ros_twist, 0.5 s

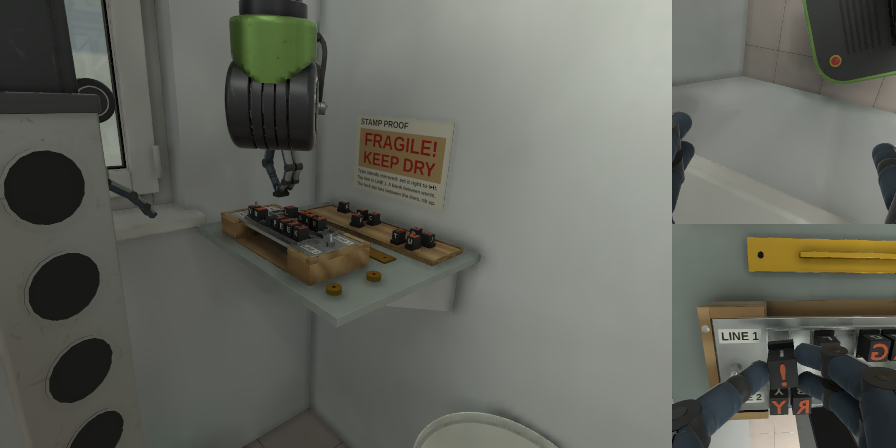R 419 -20 123, -2 -5 -100, -34 -94 5, 17, tips 0 -18 145, 12 16 147, -12 16 146. L 154 193 52, 32 -11 -94, -88 32 -34, 126, tips 0 75 145, 12 -74 147, -12 -74 147. Base. Camera -312 -472 309, 87 37 -31, 41 -91 4

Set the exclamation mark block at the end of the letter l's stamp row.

right_twist: {linear: {x: -0.002, y: 0.003, z: -0.006}, angular: {x: -0.01, y: 0.00, z: -0.08}}
right_gripper: {position: 0.002}
right_thumb: {thumb_x: 0.000, thumb_y: 0.000, thumb_z: 0.000}
right_index: {index_x: 0.000, index_y: 0.000, index_z: 0.000}
right_middle: {middle_x: 0.000, middle_y: 0.000, middle_z: 0.000}
left_twist: {linear: {x: 0.000, y: 0.001, z: 0.000}, angular: {x: 0.00, y: 0.00, z: 0.00}}
left_gripper: {position: 0.126}
left_thumb: {thumb_x: 0.000, thumb_y: 0.000, thumb_z: 0.000}
left_index: {index_x: 0.000, index_y: 0.000, index_z: 0.000}
left_middle: {middle_x: 0.000, middle_y: 0.000, middle_z: 0.000}
cmd_vel: {linear: {x: 0.000, y: 0.000}, angular: {z: 0.000}}
